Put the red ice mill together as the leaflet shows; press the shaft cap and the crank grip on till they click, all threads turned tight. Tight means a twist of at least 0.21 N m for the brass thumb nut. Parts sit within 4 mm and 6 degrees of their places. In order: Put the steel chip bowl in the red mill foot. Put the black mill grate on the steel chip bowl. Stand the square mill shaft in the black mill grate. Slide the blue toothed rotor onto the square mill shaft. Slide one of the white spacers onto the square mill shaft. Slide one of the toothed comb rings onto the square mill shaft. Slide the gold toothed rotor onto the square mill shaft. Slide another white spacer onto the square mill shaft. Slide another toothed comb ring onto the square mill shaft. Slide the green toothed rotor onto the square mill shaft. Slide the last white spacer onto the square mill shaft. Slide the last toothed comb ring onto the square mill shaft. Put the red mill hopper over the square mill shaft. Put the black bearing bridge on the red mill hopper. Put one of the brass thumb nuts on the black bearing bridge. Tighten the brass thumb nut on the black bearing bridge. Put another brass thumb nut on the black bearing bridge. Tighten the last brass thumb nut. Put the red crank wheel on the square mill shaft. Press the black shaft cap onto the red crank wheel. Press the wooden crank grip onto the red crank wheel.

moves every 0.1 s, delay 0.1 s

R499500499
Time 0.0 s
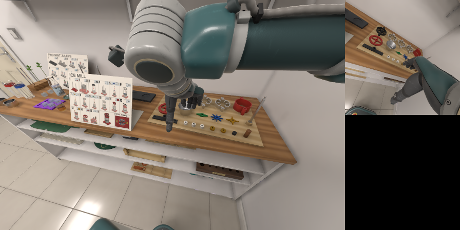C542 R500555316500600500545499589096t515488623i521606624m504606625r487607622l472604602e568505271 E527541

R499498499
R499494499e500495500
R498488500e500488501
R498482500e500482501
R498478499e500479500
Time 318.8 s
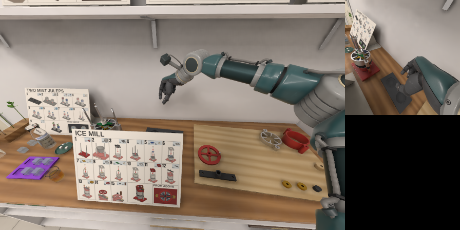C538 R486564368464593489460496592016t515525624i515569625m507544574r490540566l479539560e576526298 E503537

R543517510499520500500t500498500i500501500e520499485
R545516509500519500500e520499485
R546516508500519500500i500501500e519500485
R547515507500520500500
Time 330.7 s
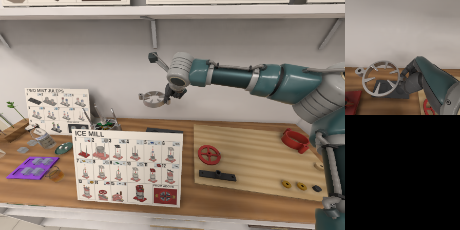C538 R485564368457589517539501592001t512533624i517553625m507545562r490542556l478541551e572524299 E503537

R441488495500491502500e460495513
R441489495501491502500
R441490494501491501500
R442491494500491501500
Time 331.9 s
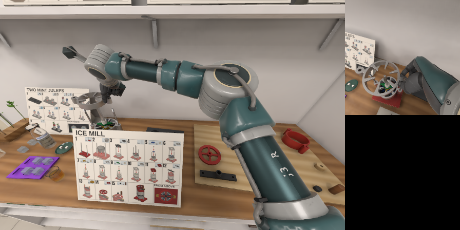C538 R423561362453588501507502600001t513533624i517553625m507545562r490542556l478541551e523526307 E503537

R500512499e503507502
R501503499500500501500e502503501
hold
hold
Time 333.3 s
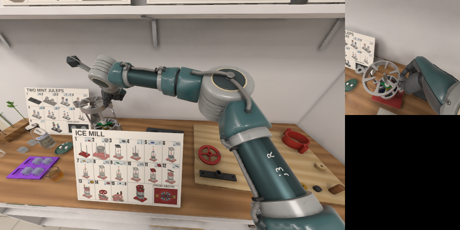C538 R422566362452588502506501600001t513533624i517553625m507545562r490542556l478541551e522528307 E503537

hold
R500499499499501499500
R500500499498503498500
R499501499498505496500e487503499
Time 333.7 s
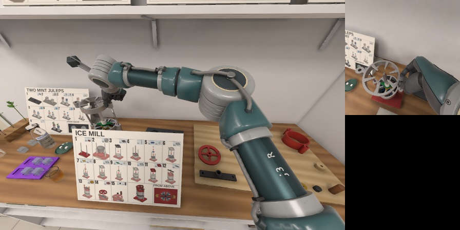C538 R423566362453588501507502600001t513533624i517553625m507545562r490542556l478541551e522528307 E503537

R500501500497507495500t509534484e484506499
R500501500497506495500
R500501499498505497500
hold
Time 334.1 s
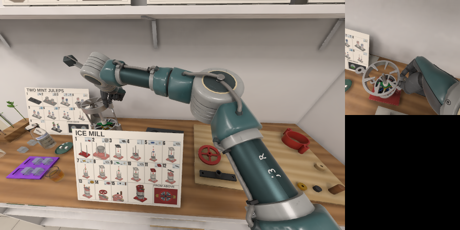C538 R423567363459591502515505599001t512533624i517553625m507545562r490542556l478541551e517529307 E503537

hold
R501499499500500500500
hold
hold
R500500500500501500500
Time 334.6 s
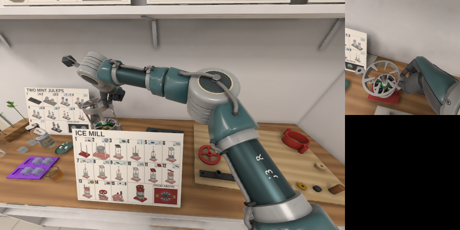C538 R423567362460592502517506598001t512533624i517553625m507545562r490542556l478541551e515529306 E503537

R500501501
R500502500
R500502499
R501503499
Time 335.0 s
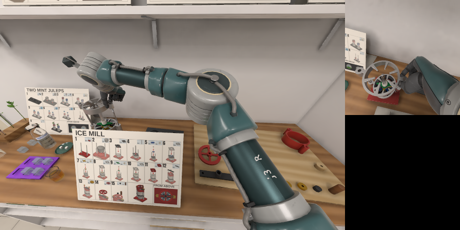C538 R423568363461592502518506598001t512533624i517553625m507545562r490542556l478541551e515529306 E503537

R501504499
R501505499
R500505498
hold
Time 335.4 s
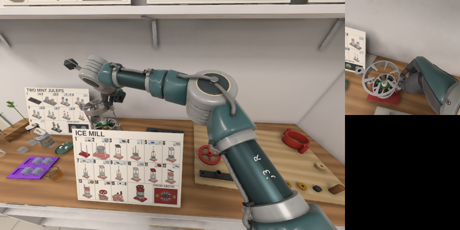C538 R423570363460592502518506598001t512533624i517553625m507545562r490542556l478541551e515530306 E503537

hold
hold
R501499499
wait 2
R501509499499501501500
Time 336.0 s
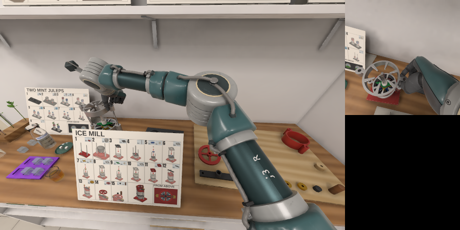C538 R423571363461592502518506598001t512533624i517553625m507545562r490542556l478541551e515531307 E503537

R501520499
R501531499e502524508
R501536500e501529509
R501538500e501530508
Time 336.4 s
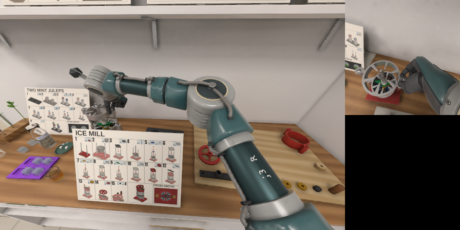C538 R423578363460592502519507598001t512533624i517553625m507545562r490542556l478541551e516535308 E503537

R501534500e502530506
R501525499e502524504
R501515499e501514502
R501506500e500506501
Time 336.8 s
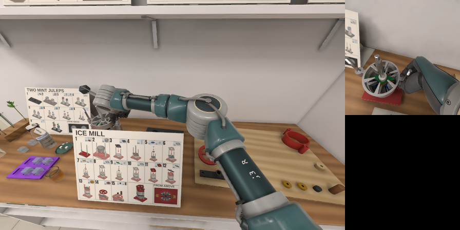C538 R423592363460592501519507598001t512533624i517553625m507545562r490542556l478541551e517547311 E503537

hold
hold
hold
Rt507526489i504479489
R501499499t502509497i501492497
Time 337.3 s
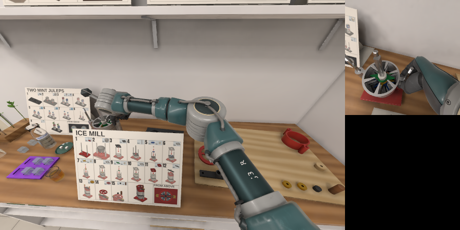C538 R423594363460592501519507598001t512533624i517552625m507545562r490542556l478541551e517548311 E503537

Rt500499500i500501500
Rt500499500i500501500
R501499499t501499500i500502500
Rt501499500i500503500
